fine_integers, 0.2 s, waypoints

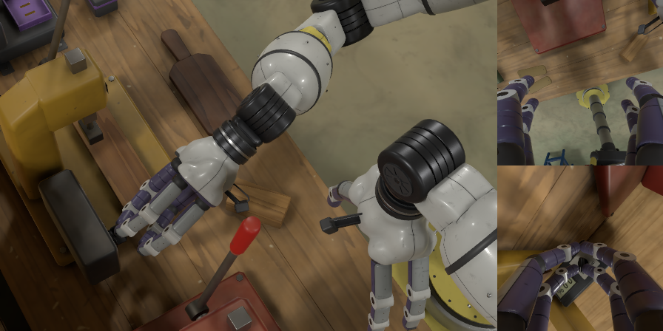R 998 67 91, 79 38 -48, 8 72 69, 0, tips 29 -11 234, 29 12 234, -29 17 235, -29 -15 234. L 622 260 283, 0 0 -100, 4 -100 0, 202, tips 29 117 235, 29 -117 235, -29 -117 235, -29 117 235. Camera 996 706 1552, -14 -45 -88, -98 20 6
99806,6728,9057,4934,21253,8008,0,2948,-1091,23396,2948,1176,23409,-2948,1666,23542,-2948,-1462,23420,62232,26020,28283,31390,566,9,20170,2948,11683,23455,2948,-11666,23460,-2948,-11668,23459,-2948,11683,23452

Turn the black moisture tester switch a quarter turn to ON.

99930,6712,8889,5526,20970,8297,0,2948,-901,23323,2948,888,23321,-2948,1004,23322,-2948,-1009,23294,62266,26018,28284,31412,565,-6,20170,2948,11683,23455,2948,-11666,23460,-2948,-11668,23459,-2948,11683,23452
